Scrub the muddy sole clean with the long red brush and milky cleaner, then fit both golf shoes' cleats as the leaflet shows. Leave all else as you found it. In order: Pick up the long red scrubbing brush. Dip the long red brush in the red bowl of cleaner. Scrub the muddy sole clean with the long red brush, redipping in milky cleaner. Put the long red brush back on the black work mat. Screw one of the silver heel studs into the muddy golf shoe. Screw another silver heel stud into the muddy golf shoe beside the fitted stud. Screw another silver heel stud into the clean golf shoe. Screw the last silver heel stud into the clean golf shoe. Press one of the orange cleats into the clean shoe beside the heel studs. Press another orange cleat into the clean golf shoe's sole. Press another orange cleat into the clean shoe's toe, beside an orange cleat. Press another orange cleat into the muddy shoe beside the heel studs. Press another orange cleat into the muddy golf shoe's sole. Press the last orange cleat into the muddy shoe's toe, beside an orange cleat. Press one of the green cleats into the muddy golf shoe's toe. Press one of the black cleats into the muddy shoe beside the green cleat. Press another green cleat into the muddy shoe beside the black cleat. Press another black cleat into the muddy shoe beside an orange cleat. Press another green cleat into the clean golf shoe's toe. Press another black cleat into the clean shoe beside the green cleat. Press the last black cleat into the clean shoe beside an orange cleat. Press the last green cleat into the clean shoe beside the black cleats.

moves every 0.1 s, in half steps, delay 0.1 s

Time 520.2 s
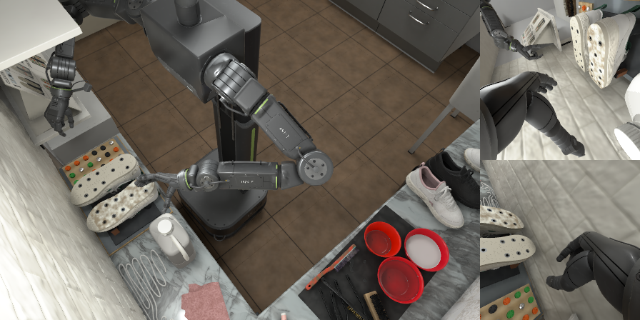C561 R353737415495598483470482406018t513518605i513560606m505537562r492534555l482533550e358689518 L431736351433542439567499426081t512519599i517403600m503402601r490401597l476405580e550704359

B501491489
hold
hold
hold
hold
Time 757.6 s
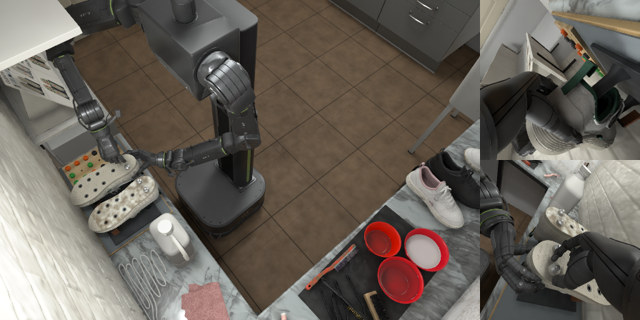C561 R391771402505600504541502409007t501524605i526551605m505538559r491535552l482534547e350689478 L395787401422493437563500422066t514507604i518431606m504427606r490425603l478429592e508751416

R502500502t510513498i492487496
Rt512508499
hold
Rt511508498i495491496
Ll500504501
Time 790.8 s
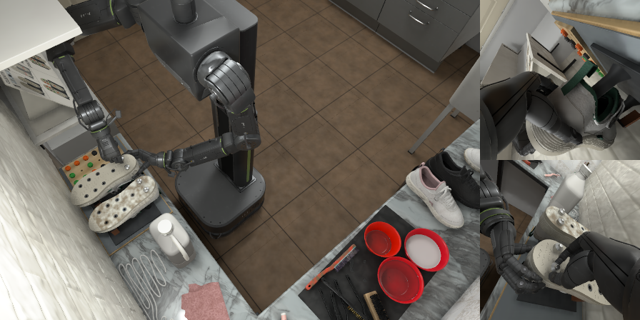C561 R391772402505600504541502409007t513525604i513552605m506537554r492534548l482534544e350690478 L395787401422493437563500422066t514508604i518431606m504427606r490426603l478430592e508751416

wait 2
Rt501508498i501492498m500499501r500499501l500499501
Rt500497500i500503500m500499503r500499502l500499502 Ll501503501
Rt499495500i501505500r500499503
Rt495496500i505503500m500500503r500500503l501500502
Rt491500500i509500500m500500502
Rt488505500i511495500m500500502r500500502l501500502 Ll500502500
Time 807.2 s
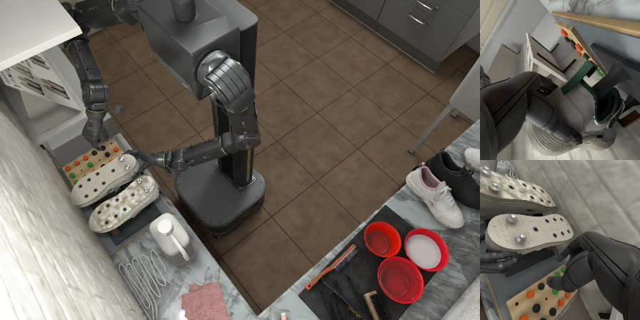C561 R372769417501600501462501408018t512518604i513561605m505537562r492534555l482533548e355701505 L394787401422493437563500422066t513507604i518431606m504427606r490426603l477430592e508751416

R473624525500508502500
R481632519500508502500
R485622517
R487604515498504502500e524548487
R492572510498504502500e516532487 Ll501503501
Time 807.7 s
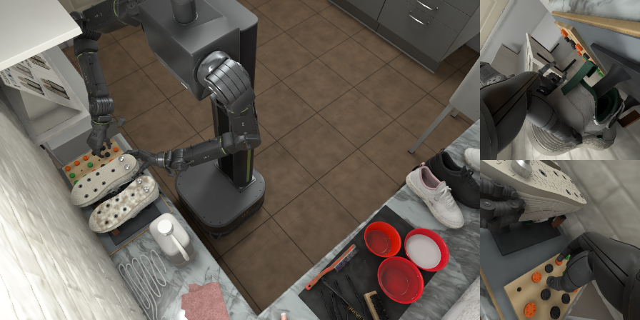C561 R367795421500600501457501410018t512518604i513561605m505537562r492534555l482533550e360712504 L394787401422493437563500422066t513507604i518431606m504427606r490426603l477429592e508751416

R498540504e510518492
hold
hold
Ll500502500
hold
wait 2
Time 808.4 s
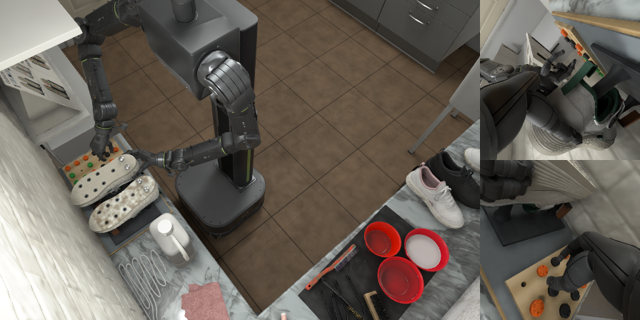C561 R366800422500600500456500410018t512518604i513561605m505537562r492534555l482533550e361714503 L394787401422493437563500422066t513507604i518431606m504427606r490426603l477429592e508750416

hold
R502498498
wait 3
R504516498
R508532496
R508542496
R506540496
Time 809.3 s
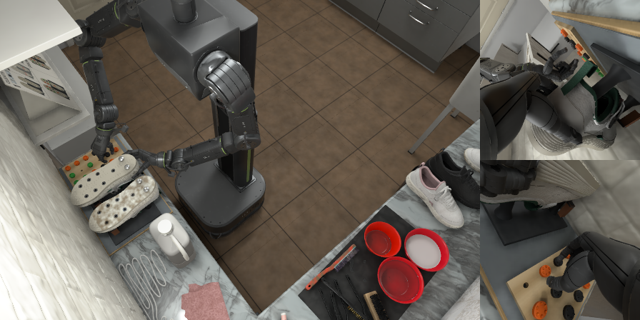C561 R367805421500600500456500410018t512518604i513561605m505537562r492534555l482533550e362717502 L394787401422493437563500422066t513507604i518431606m504427606r490426603l477429592e508750416

R504532498
R502522500
hold
R502504500
hold
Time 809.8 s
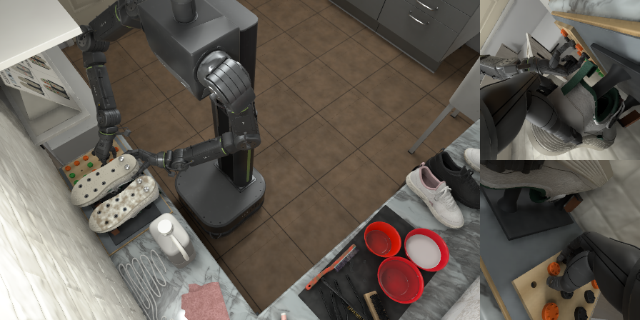C561 R367809421500600500456500410018t512518604i513561605m505537562r492534555l482533550e364720500 L394787401422493437563500422066t513507604i518431606m504427606r490426603l477429592e508750416

hold
hold
Rt501505500i500496500
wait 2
Rt500504500i500495500
Rt500504500
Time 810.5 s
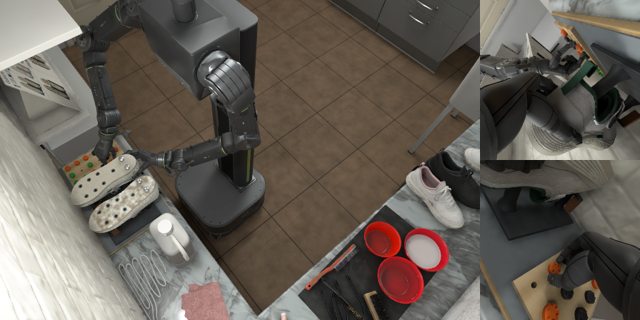C561 R367809421500600500456500410012t513522604i513558605m505537562r492534555l482533550e364720500 L394787401422493437563500422066t513507604i518431606m504427606r490426603l477429592e508750416

Ri500495500
Rt500499500i501494500
Ri501494500
Ri501493500
Ri501492499
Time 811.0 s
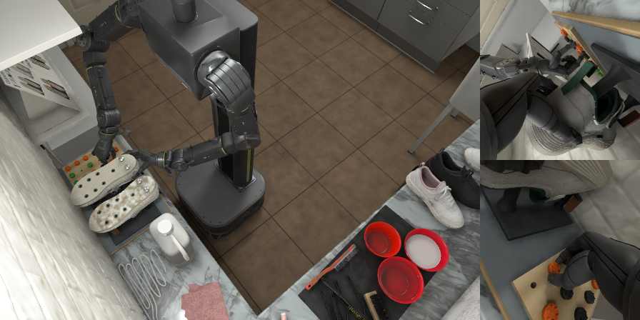C561 R367809420500600500456500410011t513522605i513554606m505537562r492534555l482533550e364720500 L395787401422493437563500422066t513507604i518431606m504427606r490426603l477429592e508750416

Rt500501500
Rt500507499i501492498l500500499
Rt501512497i502489496m500500498r500500498l500500498
Rt501515496i502486495m500500497
R502494502r500500497l500500498
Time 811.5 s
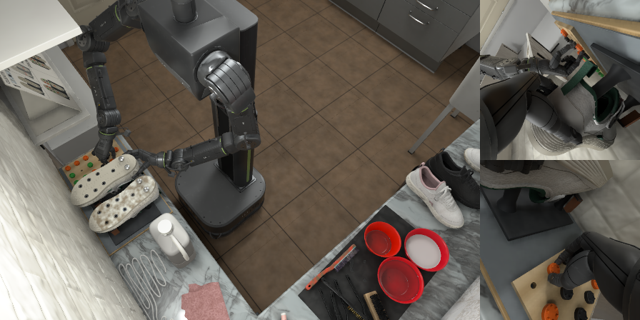C561 R367809420500600500456500410008t513523604i513552606m505537560r492534554l482533549e364720500 L395787401422493437563500422066t513507604i518431606m504427606r490426603l477429592e508750416

R504484502i502485495m500500497l500500498
R504458498500498500500m500500497r499500498
R506430494500496500500r499500498l501500498
R508402490502492500500e466444511
R509384486502490498500m500500497r500500498l500500498e462434509
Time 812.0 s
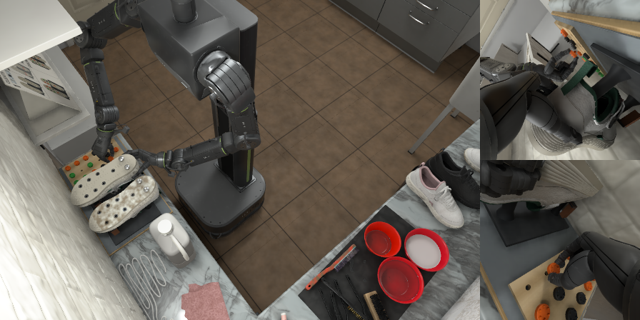C561 R367799420500600500458500409008t513523604i513552606m505537557r491534551l482533546e361715502 L394787401422493437563500422066t513507604i518431606m504427606r490426603l477429592e508750416

R509374484502488498500e462428509
R511370482502486498500r500501498l500500498e468430509
R513370477502486498500m500501498r500501498l500501498e472432503
R517370471502484498500e474434495
R526390455502480496500e475446471
